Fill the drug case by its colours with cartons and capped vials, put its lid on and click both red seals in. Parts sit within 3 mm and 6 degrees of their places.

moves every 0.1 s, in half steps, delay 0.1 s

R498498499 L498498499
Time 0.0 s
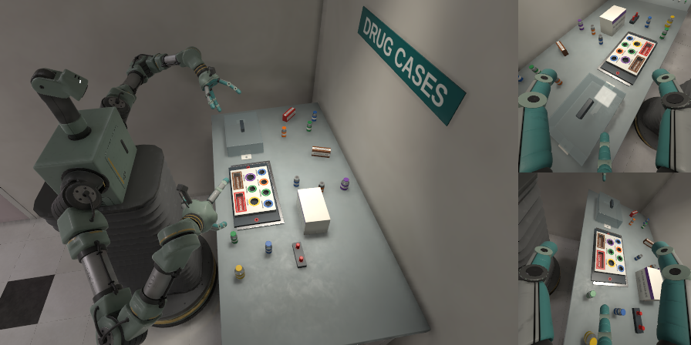C548 R460670376512554583599503484142t500418647i571541647m429541647e413684292 L456676516554563444456465417142t500582647i571459647m429459647e358656565

B502499504
B507498516
B513496532
B520494547
B526492559
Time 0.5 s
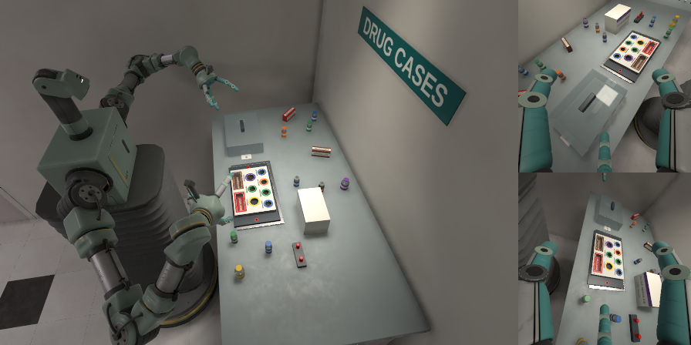C548 R465670382507554584599503490142t500418647i571541647m429541647e421684294 L453676522558563448461465415142t500582647i571459647m429459647e354656564

B530491569
B532491574
B532491575
B531492571
B527493565
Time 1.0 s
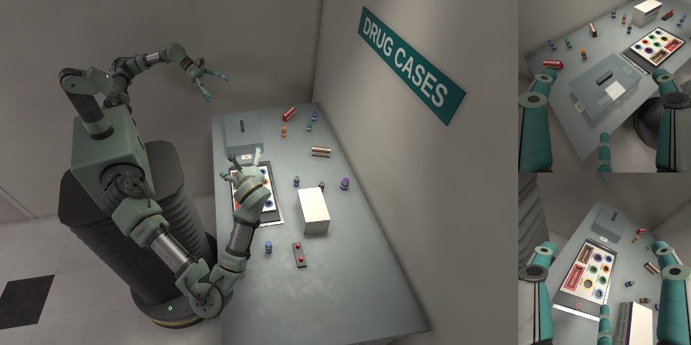C548 R488671409486554583599503515142t500418647i571541647m429541647e464684312 L442676542569563464483465408142t500582647i571459647m429459647e335656559

B523494554
B517495541
B511496525
hold
hold
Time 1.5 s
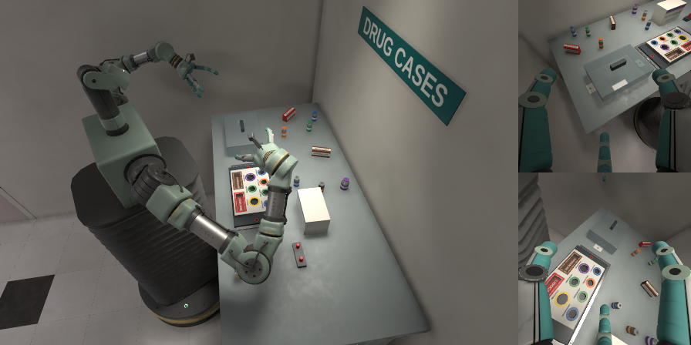C548 R497671429473554580595503530142t500418647i571541647m429541647e492684332 L431676553573563475498465406142t500582647i571459647m429459647e321656552

hold
hold
hold
hold
hold
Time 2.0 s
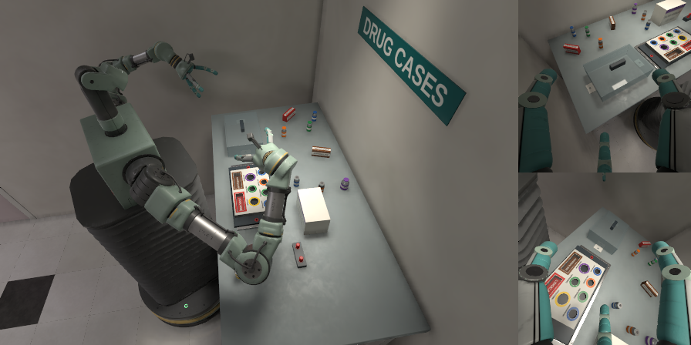C548 R497671429473554580595503530142t500418647i571541647m429541647e492684332 L431676553573563474497465406142t500582647i571459647m429459647e321656552

hold
hold
R516504500494504499500t500506500i495497500m505497500 L516502493503500502500t500494500i495503500m505503500
R537514503487508499500t500512500i490494500m510494500 L539510486507500504500t500488500i489506500m511506500
R572528508476514497500t500511500i490494500m510494500 L570520476514502508500t500489500i490506500m510506500
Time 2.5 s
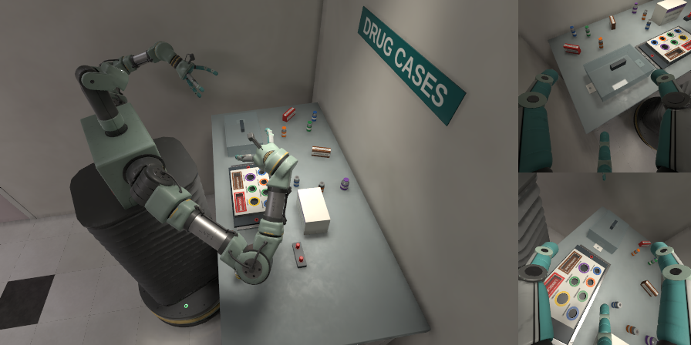C548 R498671429474555579596503529140t500422647i567539647m433539647e492684332 L432676552573564475498466406140t500578647i568461647m432461647e322656552

R599538509469520498500t500509499i491495499m509495499 L596530466518502513500t500491500i491505500m509505500
R617546511464526495500t500506500i491495500m509495500 L617534459521504515500t500494500i490506500m510506500
R627550512460530493500t500505500i490495500m510495500 L629538455523504516500t500495500i490506500m510506500
R630552512458532492500t500506500i490494500m510494500 L633536455525504517500t500495500i491505500m509505500
R633552511458534489500t500507500i490494500m510494500 L634538454527504518500t500493500i490506500m510506500
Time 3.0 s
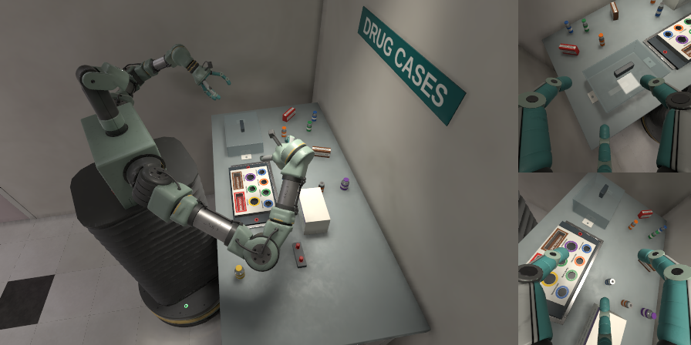C548 R518679431486571569599506514106t500436647i552530647m448530647e498677338 L451683547567572481498477403106t500564647i551470647m449470647e343665559

R633552511460536488500t500508500i490494500m510494500 L634538454527504518500t500492500i490506500m510506500
R634552514461536487500t500508500i490494500m510494500e537468580 L635540452527504518500t500492500i490506500m510506500
R634554514462538485500t500508500i490494500m510494500e534476585 L634540454525504517500t500492500i490506500m510506500
R633554515463538483500t500508500i490494500m510494500 L634540454525504517500t500491500i490506500m510506500
R634554516465540481500t500508500i491495500m509495500 L634540454525504517500t500491500i489506500m511506500
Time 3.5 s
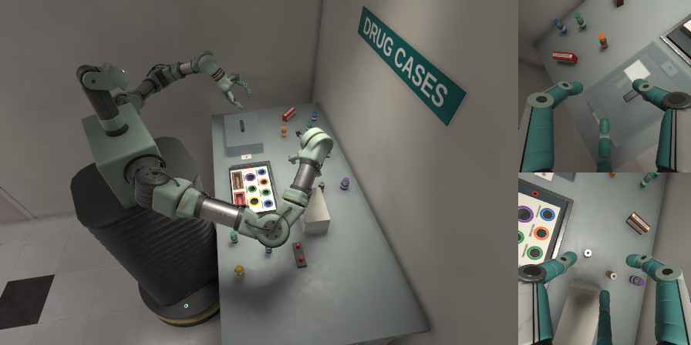C548 R544691433505587549600499491075t500448647i537521647m463521647e505670350 L477691539557582492497492400075t500552647i537479647m463479647e376667559

R633554515467540481500t500511500i495497500m505497500 L634540454527504518500t500489500i490506500m510506500
R633554515468540479500t500512500i496498500m504498500e521472603 L634540454527506518500t500488500i495503500m505503500
R631558514471540478500i499499500m501499500e518470608 L633540455527506518500t500488500i496502500m504502500
R619564514474536478500t500509497i486492495m514492495e511474604 L633540455524506519500t500497499i497501499m503501499
R604570512478532478500t500503500i499500500m501500500e508488605 L630542456524504519500t500490496i485508494m515508494
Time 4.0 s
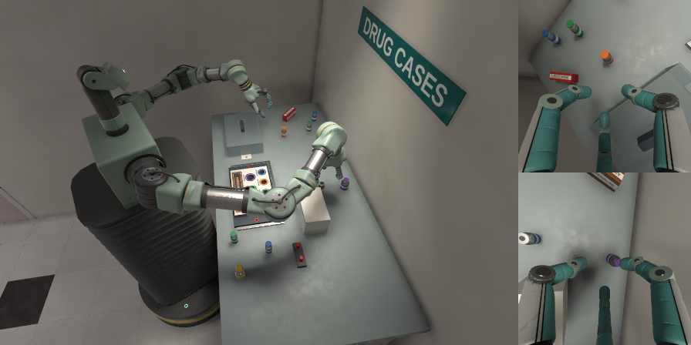C548 R571702436525593526593484467053t500463647i529517647m471517647e509665368 L503700531546589504493508401048t500535647i526485647m474485647e406663548

R574568509485522482500t500509498i491495497m509495497 L618552458520504517500t500496500i499500500m500501500
R544558505t500500501i506503502m494503502 L600560464518504513500i503498501m497498501
R517540503497506494500i505503501m495503501 L566562474513504510500t500502501i504498502m496498502
L537554485t500499500i504498501m497498501
R496506502 L513536494
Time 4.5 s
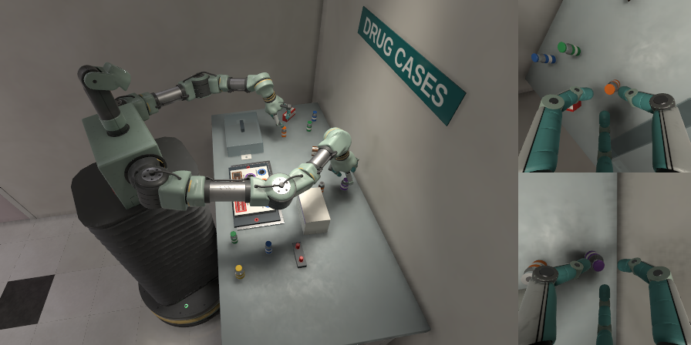C548 R584714437536592515587473458047t500467646i527516646m473516646e510665380 L523711524536592513489519402041t500531646i523486646m476486646e430661528

hold
Li501500500
hold
hold
hold
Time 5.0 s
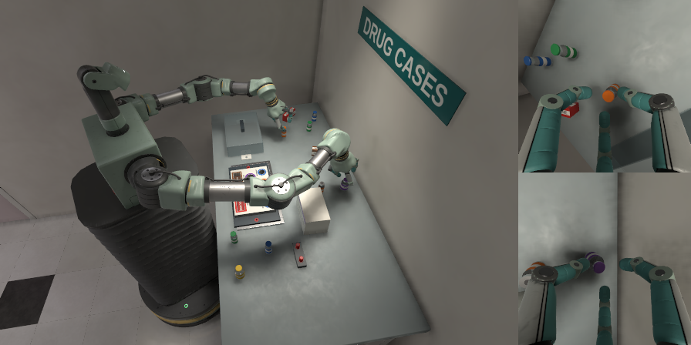C548 R584715437536592514586473458050t500467646i529517646m471517646e510666380 L524714524536592514488520403043t500530646i526485647m475485647e433663525

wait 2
R493494500 L495496501
R492492502 L493494500
R491492499 L493494500
L493494500
hold
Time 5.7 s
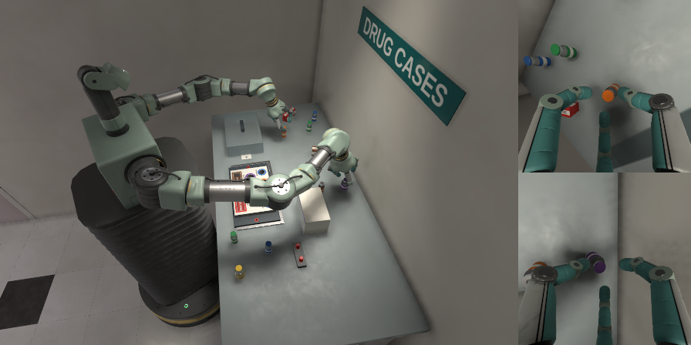C548 R583714437536592515587473458050t500467646i529517646m471517646e510666380 L524714524536592514488519403043t500530646i526485647m475485647e432663525

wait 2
R497512501
R497530501
R497548501
R496556500
R497550501
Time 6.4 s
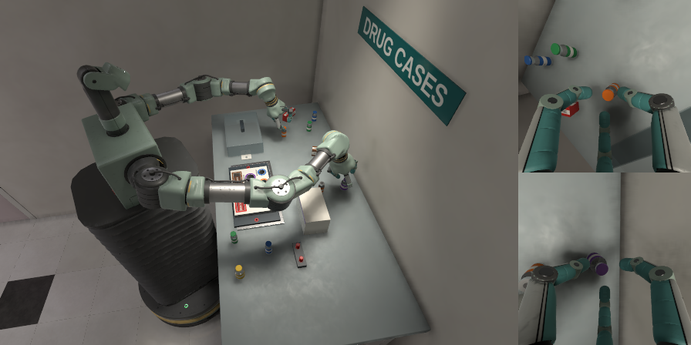C548 R583718437536592514587473458050t500467646i529517646m471517646e510668380 L524714524536592514488520403043t500530646i526485647m475485647e432663525

R496542500
hold
R496512500
hold
hold
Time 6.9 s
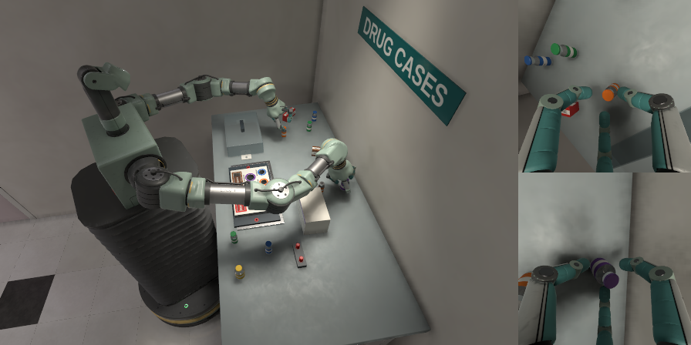C548 R583726437536592515587473458050t500467646i529517646m471517646e509672381 L524714524536592514488519403043t500530646i526485647m475485647e432663525

R496496500
hold
Rt500503500i497498500m503498500
R496496500t500504500
R496498500t500504500i496498500m504498500
Rt500504500i496498500m504498500
Rt500504500i496498500m504498500
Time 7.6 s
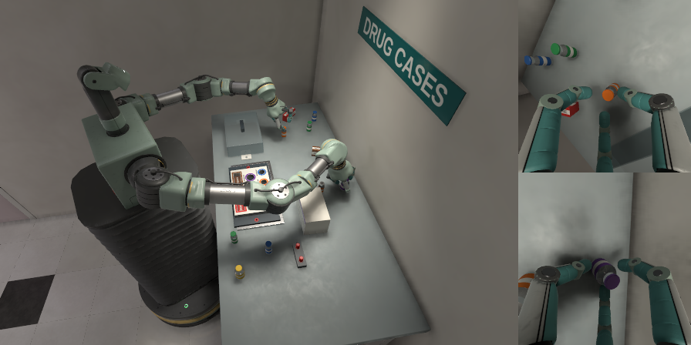C548 R583726437536592515587473458043t500470646i526515646m474515646e509672381 L524714524536592514488520403043t500530646i526485647m475485647e432663525

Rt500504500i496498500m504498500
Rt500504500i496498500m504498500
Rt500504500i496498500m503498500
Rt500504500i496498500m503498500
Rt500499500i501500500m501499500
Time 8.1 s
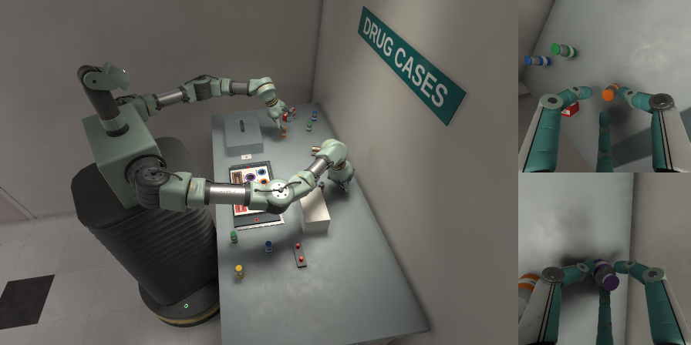C548 R583726437536592515586473458031t500477646i520512647m480512646e509672381 L524714524536592514488519403043t500530646i526485647m475485647e432663525

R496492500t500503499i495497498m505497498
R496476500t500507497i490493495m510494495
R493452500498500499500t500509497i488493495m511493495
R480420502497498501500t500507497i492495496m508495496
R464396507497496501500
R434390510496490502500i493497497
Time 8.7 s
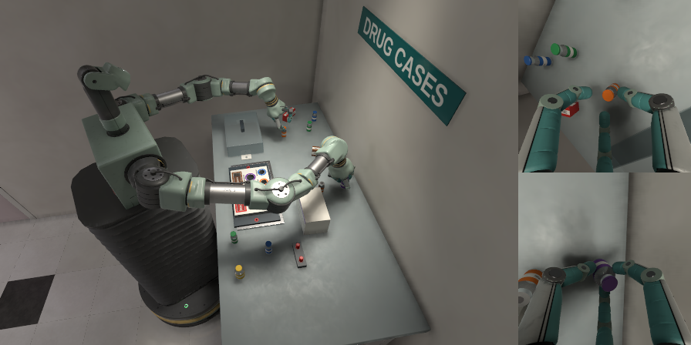C548 R583721437536592514587472458027t500477646i518510646m481511646e509669380 L524714524536592514488519403043t500530646i526485647m475485647e432663525

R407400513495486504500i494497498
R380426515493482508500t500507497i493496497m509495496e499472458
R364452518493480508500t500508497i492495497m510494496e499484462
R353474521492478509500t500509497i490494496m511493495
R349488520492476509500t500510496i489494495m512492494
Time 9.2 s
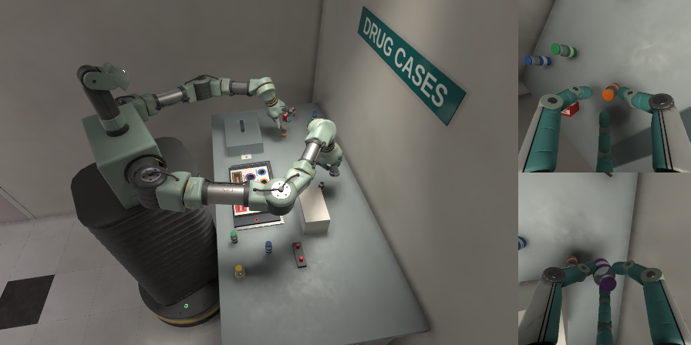C548 R566705439533593514590473467027t500478646i518511646m481511646e510661371 L524714524536592514488520403043t500530646i526485647m475485647e432663525

R346496521492476509500
R346500521492476509500
R346500521492476509500
R348500522494476510500
R348498522495476509500
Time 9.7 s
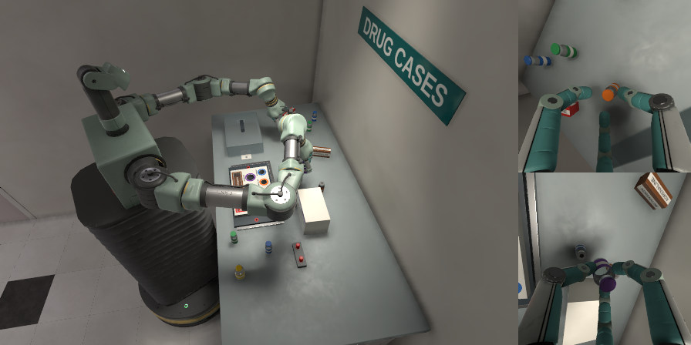C548 R538704443526596514596477482027t500478646i518510645m481511646e510660367 L524714524536592514488519403043t500530646i526485647m475485647e432663525

R348498522495476509500e503508527
R348498522495476509500e503512539
R348500522495474509500t500509496i491495496m510493495
R348502522495474509500t500510496i490494496m511492495
R353510521495476509500
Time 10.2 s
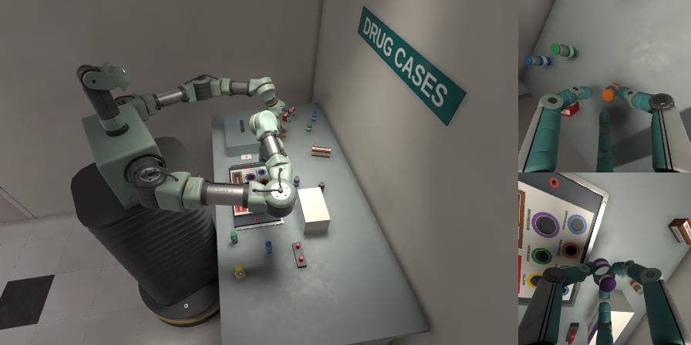C548 R509704447518597515598482498027t500478646i518510645m481511646e510661371 L524714524536592514488519403043t500530646i526485647m475485647e432663525

R370532516495480509500t500508497i492496497m509493496
R394556514498484508500t500507497i494497497m507494496
R428564509499488506500
R459558503m508494496
R481538501
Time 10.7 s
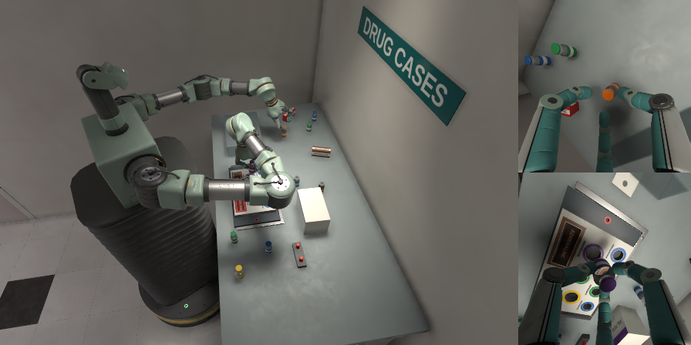C548 R486711451512598514598486512027t500478646i518511646m481511646e510666381 L524714524536592514488519403043t500530646i526485647m475485647e432663525

R491520499
hold
hold
hold
hold
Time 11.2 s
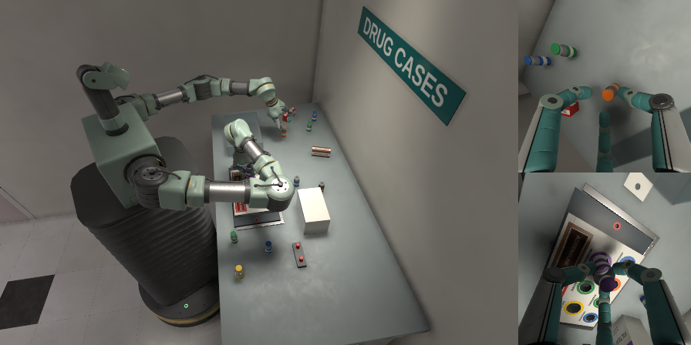C548 R484716451511598514598487513027t500478646i518511645m481511646e509669381 L524714524536592514488519403043t500530646i526485647m475485647e432663525

hold
Ri495496498
R500498500
hold
hold
R498498499
R498498499
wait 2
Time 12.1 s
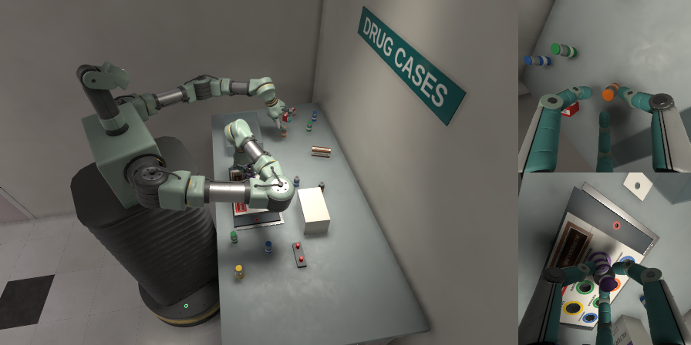C548 R484716451511598514598487513028t500478646i518511646m481511646e509669381 L524714524536592514488519403043t500530646i526485647m475485647e432663525

R499502502494500506500 L496514500
R501504503491500511500 L497530501
R501508505491500511500 L497548501
R501508503 L499556502
R499508502496500502500 L498550499501500498500
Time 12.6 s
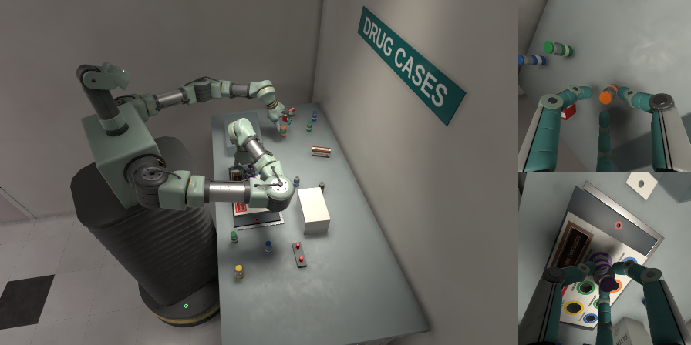C548 R485717451506599511599492514028t500478646i518511646m481511646e509669382 L524719524536592514488519403043t500530646i526485647m475485647e432665525

R497506501e499516502 L498540499
R497506501500500500500e498514503 L497524498
R499506502504500498500
R498508499508500495500
R495510497512500491500
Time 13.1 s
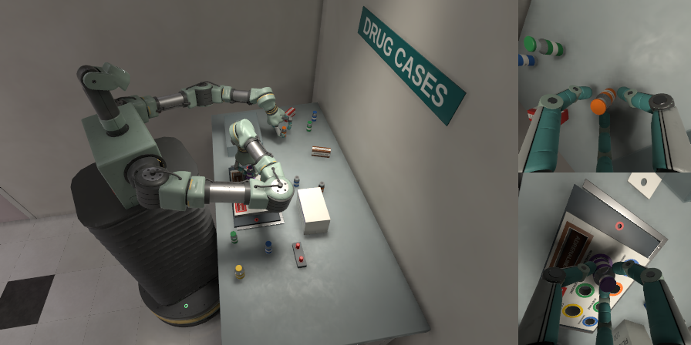C548 R485719451506599510599493514028t500478646i518511646m481511646e509671382 L524725524537592514489520403043t500530646i526485647m475485647e432670524

R492512493513500489500
R492514493514500488500
R492516493512500491500
R493516496510500492500
hold
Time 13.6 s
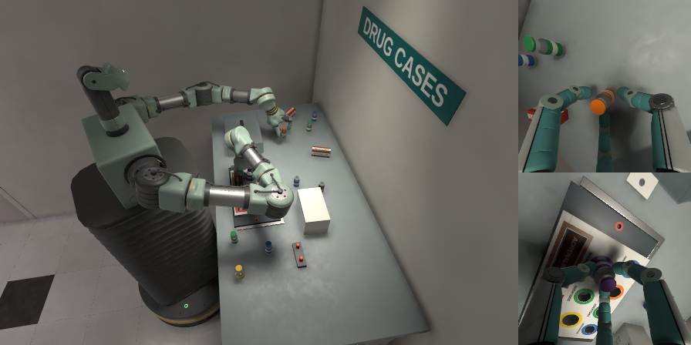C548 R484722451512597519598485513028t500478646i518511646m481511646e508675378 L524726524537592514489520403043t500530646i526485647m475485647e432670524

Ri496497498
hold
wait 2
Rt500504498i498498499m504496498 L497498501t500496500i496502500m504503500
R498496499t500499500i499500500m500499500
Rt500498500i501501500m499501500 L497500501t500496500i496502500m505503500
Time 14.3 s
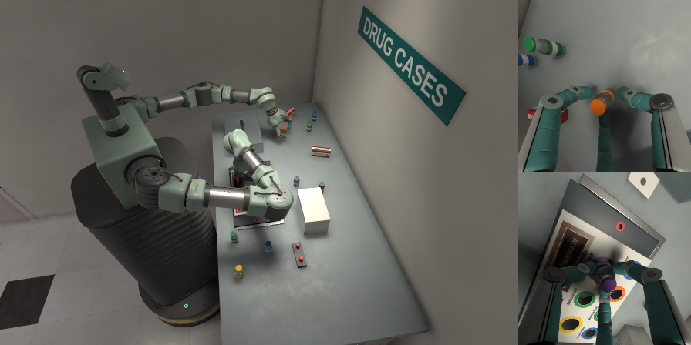C548 R484723450514597520598483512028t500478646i519511646m481511646e508676377 L524726524537592514489520403041t500529646i525486647m475486647e432670524

Rt500497500i502501500m498501500 Lt500496500i496502500m505502500
Rt500497500i504502500m497502500 Lt500496500i496502500m505502500
R497494501t500494500i506504500m494503500 Lt500496500i496503500m505503500
R497478501i506503500 Lt500496501i496503500m505503500
R498454499i505502501m496502501 Lt500496501i496503500m505503500
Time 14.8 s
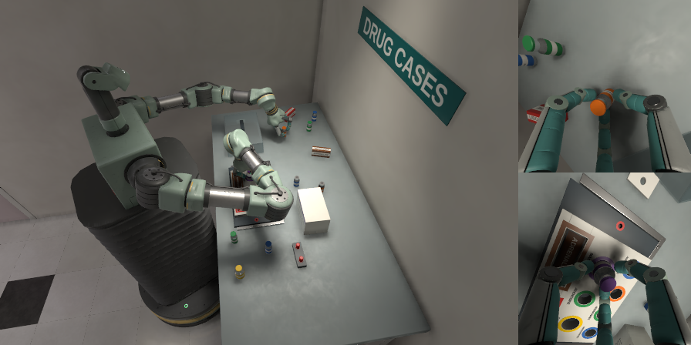C548 R484723450514597520598484512037t500472646i522513646m477513646e508676377 L524726524537592514488520403026t500522646i519489647m483490647e432670524

R503420495500502500500i503501501 Lt500495500i498501500m502502500
R513396487500506500500t500499501e511438493 L497492498t500497498i495503497m505503497
R539394465499514497500m499501500 L494474494t500493496i489506494m511506494
R567408442499522497500 L493454484499502502500t500490494i485508492m515509491
R591436421498532496500 L482440452500508504500i487507494m514508492
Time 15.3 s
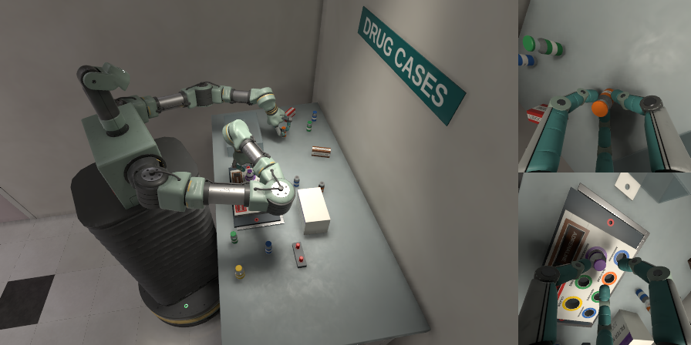C548 R485712449514597520598483511046t500469647i527515647m473515647e510667377 L524726524537592514489520403021t500520647i517491646m485491647e432670524

R605460408499536495500 L472438417500514507500e505470499
R612476401499538495500 L462450383501520510500i489506495
R615484398500540493500 L455466364500522512500t500490496
R617486399500540493500e473496396 L450476352499524513500
R616486401501540491500 L448484349499526513500
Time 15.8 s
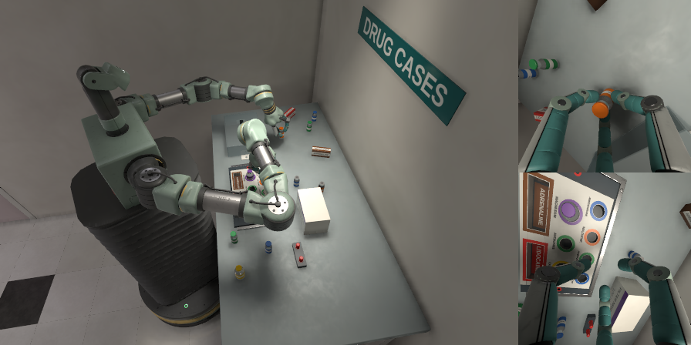C548 R504702434520597516598481491047t500468647i527515647m472516647e508660356 L521716512534593512481519404019t500519646i515491646m486492646e433664524

R616486401501538491500 L448484349499526513500
R616486401501538491500 L448484349499528513500
R612486404502538492500 L448484349497528512500
R604488410502536492500 L448486349497528512500e534496441
R584490424502530492500 L449486350497526512500
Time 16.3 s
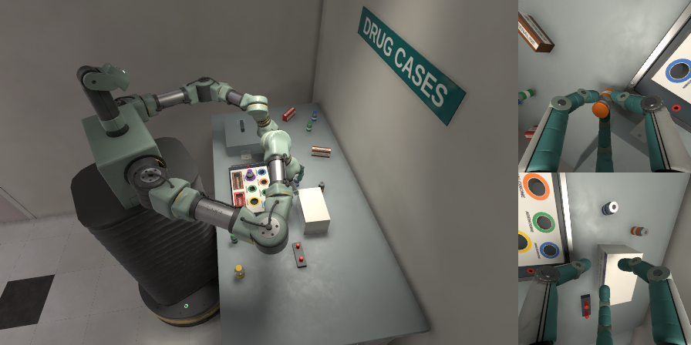C548 R529700414529595510590476464047t500468647i527515647m472516647e502658340 L511713480527596506462517409019t500519646i515491646m486492646e438660518

R563490444502522492500 L449486350496526511500
R536492466 L452490353496526511500
L454498366496524511500
L465514398498518508500
L476528435497512505500
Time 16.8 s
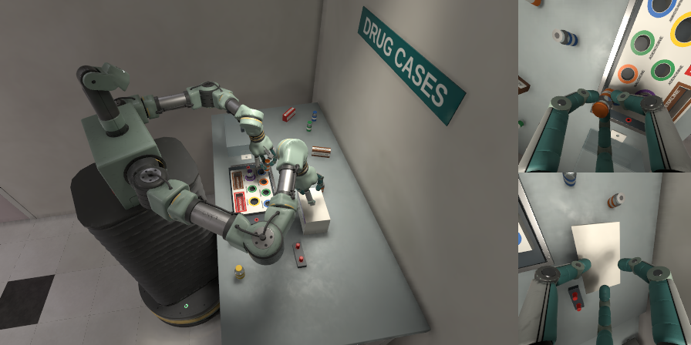C548 R542698403534594507583474451047t500468647i527515647m472516647e499658334 L502712451520598500446511417019t500519646i515491646m486492646e444659505

L486526469
hold
L495506497
hold
hold
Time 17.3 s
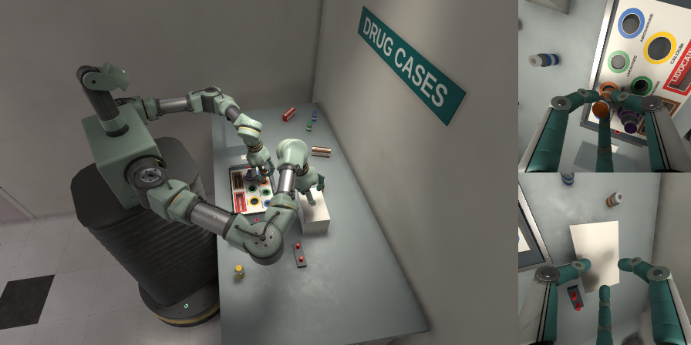C548 R542698403534594507583473451047t500468647i527515647m472516647e499657334 L499716443518598498441509420019t500519646i515491646m486492646e446662501

hold
R497498501
hold
L499496502m513509492
R496498502
L499496502
hold
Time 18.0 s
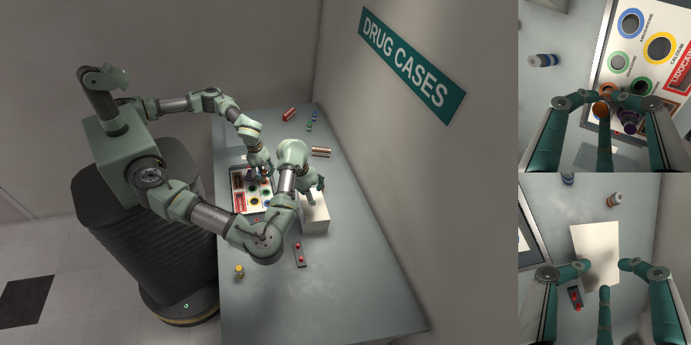C548 R542699403534594507583473451047t500468647i527515647m472516647e499658334 L499716443518598498441509420019t500519646i515491646m486492646e446662500

hold
L498502503
L500506504502500501500
R497496501 L500510504
L500510504
L499508502i490507495
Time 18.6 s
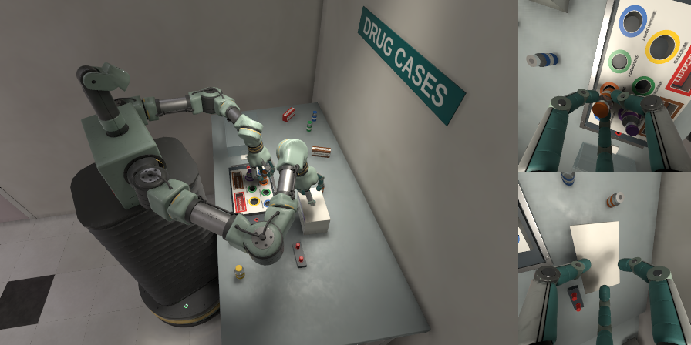C548 R542699403534594507583473451047t500468647i527515647m472516647e499658334 L500717443517598498441509420019t500519646i515491646m486492646e446662500

L499508502
L497506501
L497506501500500496500
L496508500499500490500e496520507
L493510500497500485500e491530516
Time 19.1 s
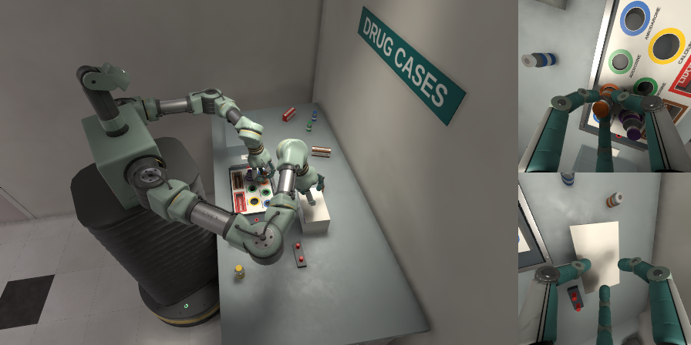C548 R542699403534594507583474451047t500468647i527515647m472516647e499658334 L500719444518598498441510420019t500519646i516492646m486492646e446663500

L490512501497500482500
L489514503497500482500
L490516501497500485500
L490516501498500487500e492516514
hold
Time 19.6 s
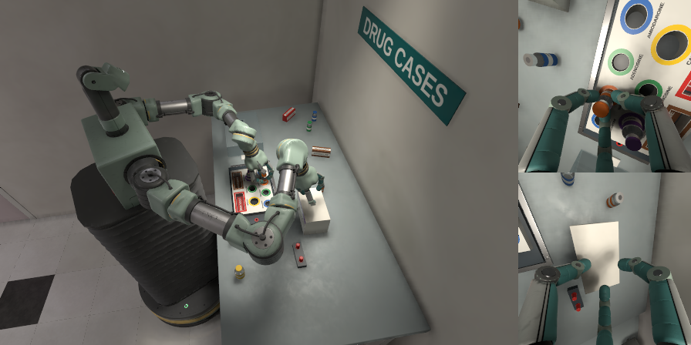C548 R542699403534594507583473451047t500468647i527515647m472516647e499658334 L499722444528596497442514420019t500519646i516492646m486492646e444668504

hold
L497500501
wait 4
L497498501t500494498i495503498m506505497
Lt500501500i499500500m500500501
L497496501t500502500i501499500m499499500
Lt500503500i502499500m498499500
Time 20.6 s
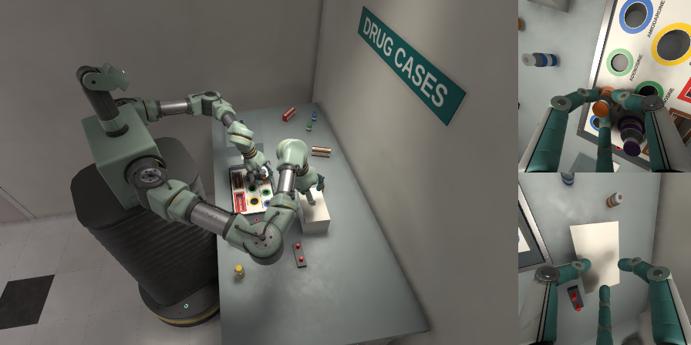C548 R542699403534594507583473451047t500468647i527515647m472516647e499658334 L499723444531595496443516420022t500521647i517491646m485491647e443669505

Lt500503500i503498500m497498500
L497494501t500507500i507496500m491495500
L497480501t500505500i506496500
L496460502
L492428505t500501500
L488402512500498500500i501499500m499499500
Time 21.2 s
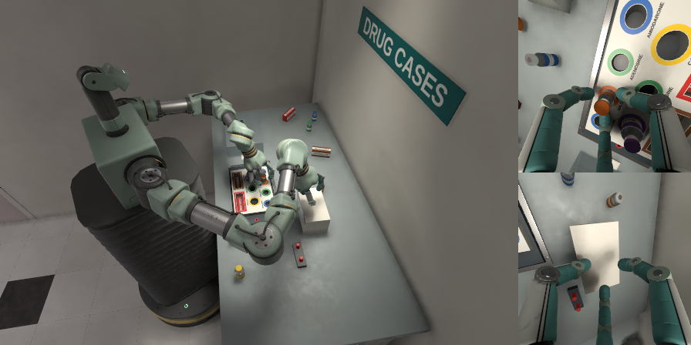C548 R542699403534594507583474451047t500468647i527515647m472516647e499658334 L499721444531595497443516420038t500528647i523487646m476487647e443668505

L473394535500492500500
L453404560500484500500
L433430586500478500500e461458582
L421454602498474499500e447478594
L415474613498472499500e437494600
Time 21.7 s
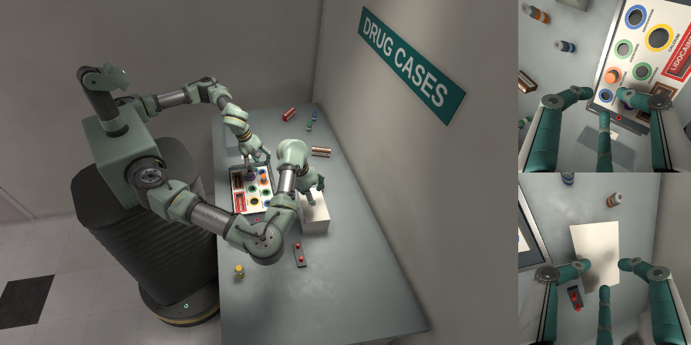C548 R542699403534594507583474451047t500468647i527515647m472516647e499658334 L494705451531595498448516416040t500528647i524486646m475486647e441655513

L413482616498472499500e427498601
L412486618501472498500e421500600
L411486617501470498500
L411486617499470497500
L412486615499470497500
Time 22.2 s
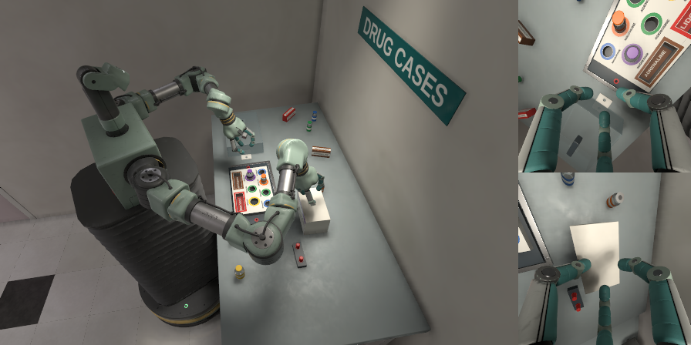C548 R542699403534594507583474451047t500468647i527515647m472516647e499658334 L478701473532595503464516408040t500528647i524486646m475486647e427654532

L416486611499472497500
L421488602499476497500
L435490583500480500500
L450492561500484500500
L469494537e461504523
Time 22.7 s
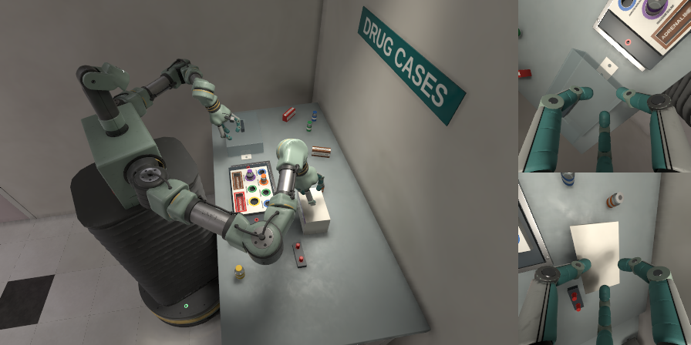C548 R542699403534594507583473451047t500468647i527515647m472516647e499658334 L463699493533594508481515403040t500528647i524486646m475486647e407653548

Le481510512
L493498508
hold
hold
hold
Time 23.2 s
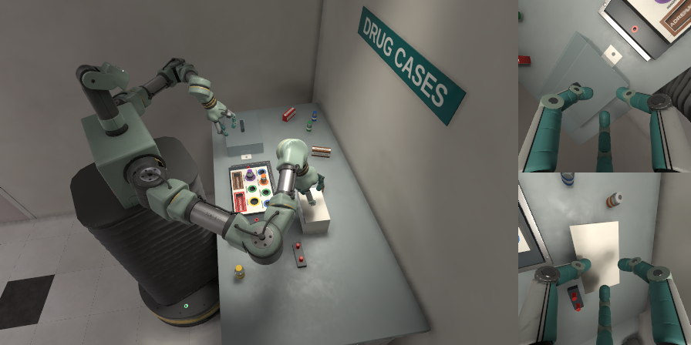C548 R542699403534594507583474451047t500468647i527515647m472516647e499657334 L459698498533594510485515402040t500528647i524486646m475486647e403654550

hold
B500501494
B500503484
B500506472
B500509462
B500511451
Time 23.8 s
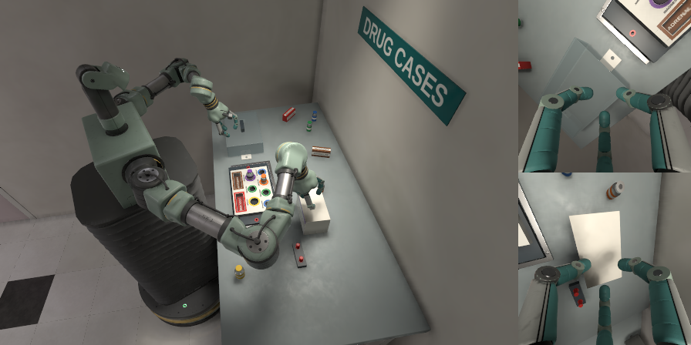C548 R540699397534594505581474448047t500468647i527515647m472516647e495657330 L462698495533594509481516403040t500528647i524486646m475486647e408654550

B500512442
B500514434
B500516427
B500517422
B500517419
